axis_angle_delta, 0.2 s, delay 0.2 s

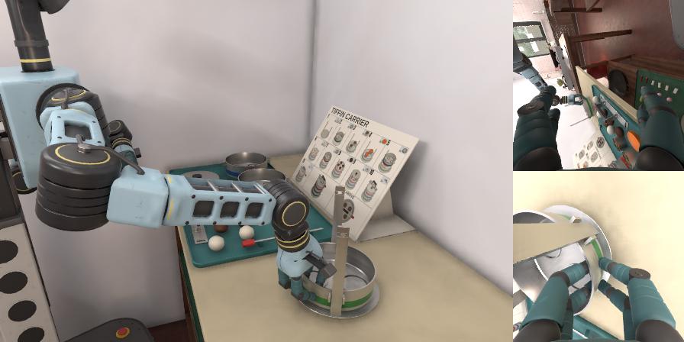R 359 -580 39, 31 0 -95, -95 1 -31, 0, tips 19 -6 131, 19 6 130, -19 5 130, -19 -7 130. L 218 5 107, -20 -88 -42, 27 36 -89, 112, tips 19 66 131, 19 -66 131, -19 -66 131, -19 66 131. Base. Camera -61 -971 523, 56 74 -38, 79 -61 -1

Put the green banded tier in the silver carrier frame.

right position: -6.2 5.2 0.1; rotation: 0.01 0.00 -1.00 10.8; thumb: 0.0 2.6 -1.7; index: 0.0 -3.8 -3.1; middle: 0.0 -3.5 -2.8; ring: 0.0 3.9 -3.4
left position: 0.0 0.0 0.0; rotation: -0.74 -0.29 0.60 0.1; middle: 0.0 0.0 0.0
base: 0.0 0.0 0.0
